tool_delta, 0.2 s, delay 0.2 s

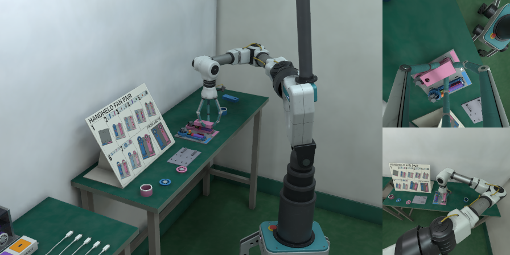R 85 1044 2164, 0 100 0, 3 0 -100, 39, tips 0 -26 199, 22 13 199, -22 13 199. Base. Camera 1097, 0 44 90, 100 0 0

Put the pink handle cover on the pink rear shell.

R500500504499500500485t500509498i487493496m514492496 B500500500
